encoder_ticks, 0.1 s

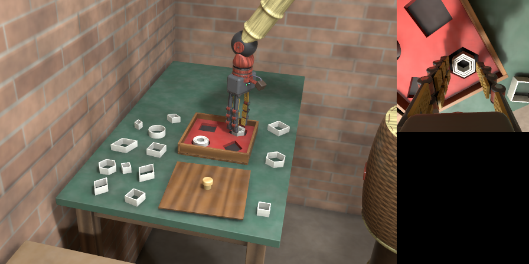R joints 10 31 35 81 0 33 14, 625 -100 856, 0 0 -100, -39 -92 0, 47. Torso joints 281. Base. Camera 269 1236 1601, 30 -81 -50, -93 -36 2
2157,2397,2445,2969,2045,2427,2204,47,281,0,0,2048

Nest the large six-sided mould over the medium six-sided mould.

2132,2382,2428,2966,2045,2463,2195,62,281,0,0,2048
